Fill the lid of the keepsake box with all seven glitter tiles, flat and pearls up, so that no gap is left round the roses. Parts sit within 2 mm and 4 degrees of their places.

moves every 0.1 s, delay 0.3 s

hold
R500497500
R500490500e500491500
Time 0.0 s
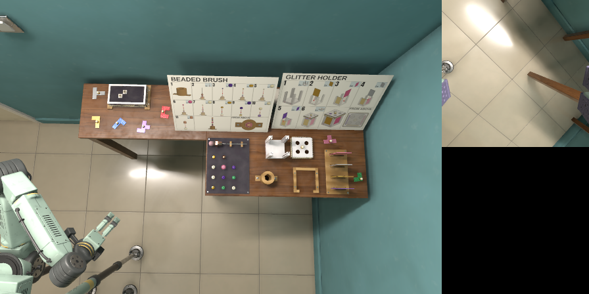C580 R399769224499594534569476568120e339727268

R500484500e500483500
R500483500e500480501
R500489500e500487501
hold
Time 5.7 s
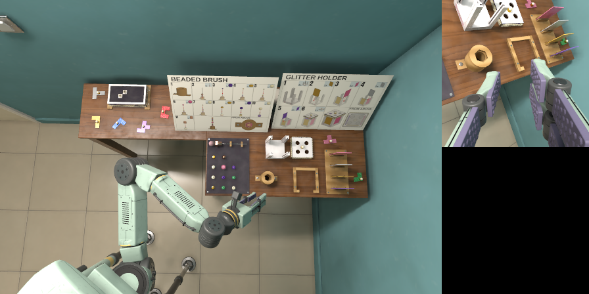C580 R543763251565564540576446464030e438755277

B558458487
B558457487
B555460488
B554460489
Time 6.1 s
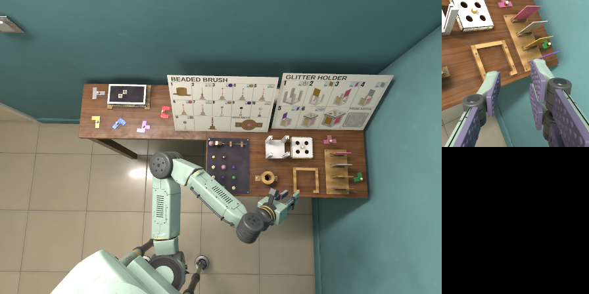C580 R574763253566564538575446461030e471755282

B550463489
B546467490
B540471491
B533476493
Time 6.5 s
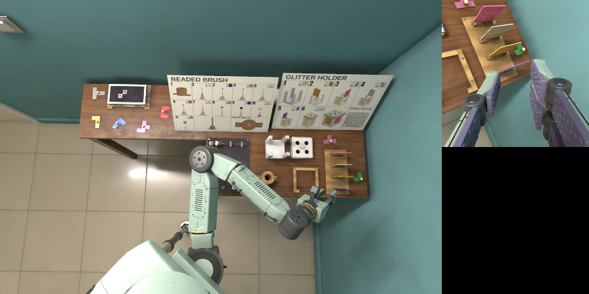C580 R607764254567565536573446459030e503755286

B526481495
B519487496
B511492498
hold
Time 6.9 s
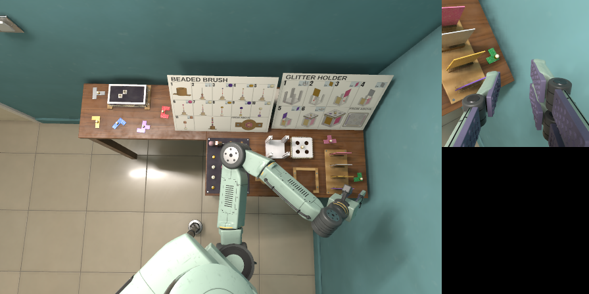C580 R629764254568565534572446457030e524755289

hold
hold
hold
hold
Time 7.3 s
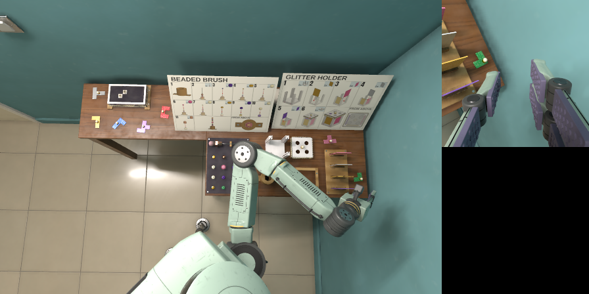C580 R634764254569565534572446457030e527755289

hold
R503495502494496500500
R507492505487490501500
R513496509477482502500
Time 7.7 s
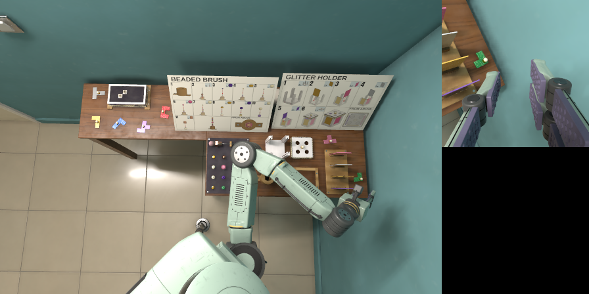C580 R634764254569565534572446457030e527755289

R518503513470474502500
R522517516465466504500
R523530516465463506500e533511495
R523540516467460507500e532514494
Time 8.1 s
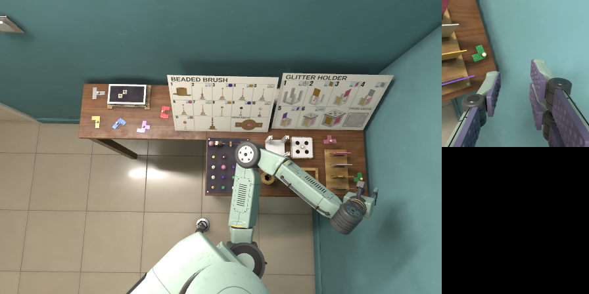C580 R638762257562573529579440485030e536755288

R522543516471459508500e531516493
R522543516474458509500e532515491
R522544516476457511500e533515489
R520543515480459512500e533515487
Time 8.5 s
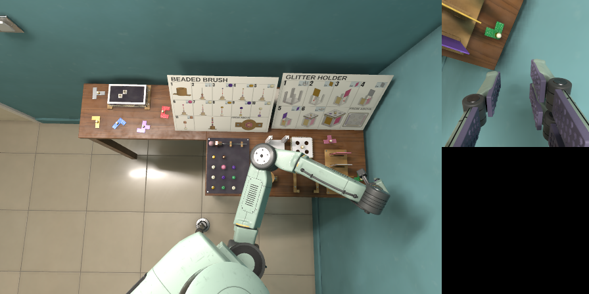C580 R647775264541590517572457555030e550761286

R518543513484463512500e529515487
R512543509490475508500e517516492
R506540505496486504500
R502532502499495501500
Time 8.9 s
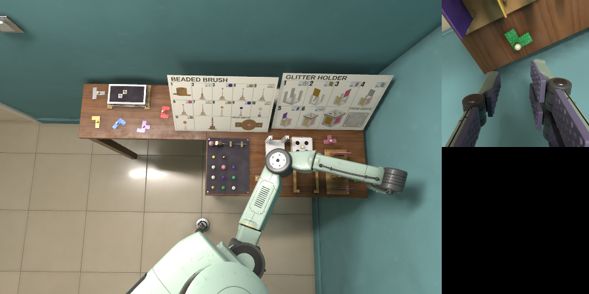C580 R656793270518598503528492596030e563767281

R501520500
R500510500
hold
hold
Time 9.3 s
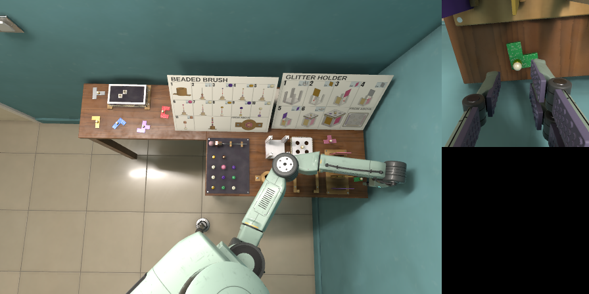C580 R659808272512599498510501599030e565773280

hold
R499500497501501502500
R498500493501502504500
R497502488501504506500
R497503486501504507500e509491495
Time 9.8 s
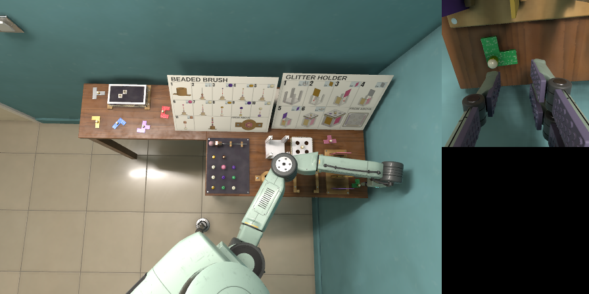C580 R659810272512599499510500599030e565774280

R497503488501504506500e509486496
R498502491501503505500e505487497
Re504494498
R500501499
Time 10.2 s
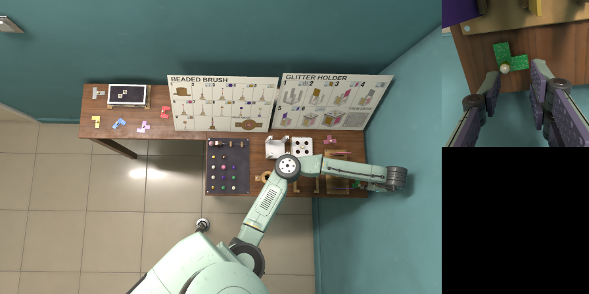C580 R658811267503600500516500599030e569770278

hold
hold
R499504500
R499508500
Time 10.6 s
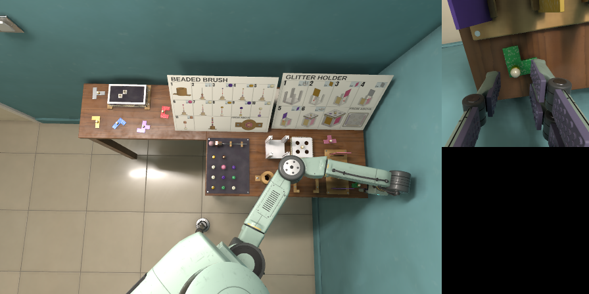C580 R657811265500600501518499598030e570769277

R500511500499501500500
R500511500
R500509500
R500505500501500500470
